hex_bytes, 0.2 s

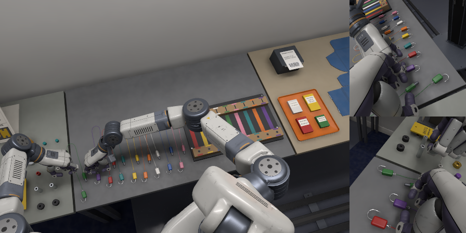R -311 1098 295, 8 94 -33, -98 0 -22, 12, tips 18 27 107, 17 66 108, 6 43 75, -10 40 66, -21 39 60. L -421 1036 269, 4 95 -30, -97 -4 -24, 10, tips 18 -29 106, 18 -65 108, 6 -44 74, -10 -40 66, -22 -39 60. Base. Camera 1936, 0 89 45, 100 0 0

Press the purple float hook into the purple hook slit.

7FC8718DA8098017E7DF4800800800800800800800800800800800800800800800800800800800800800E56800800800800800800800800800800800800800800800800800800
